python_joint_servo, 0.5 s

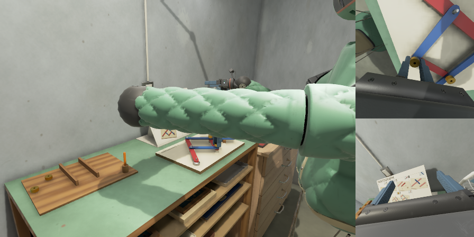R joints -28 56 47 127 49 -34 -146, 623 -668 1183, 100 -3 -7, -5 -97 -23, 110. L joints 89 -2 -98 107 -94 83 155, 485 -298 941, 0 0 -100, 71 -71 0, 25. Torso joints 688. Camera 308 676 1345, 35 -89 -28, -93 -37 0
right.servo_j([-0.486, 0.986, 0.817, 2.212, 0.852, -0.596, -2.543])
right.gripper.move(0.110)
left.servo_j([1.545, -0.034, -1.709, 1.873, -1.644, 1.446, 2.702])
left.gripper.move(0.025)
torso.move(0.688)

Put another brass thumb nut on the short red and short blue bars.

left.servo_j([1.551, -0.032, -1.716, 1.874, -1.638, 1.432, 2.196])
left.gripper.move(0.000)
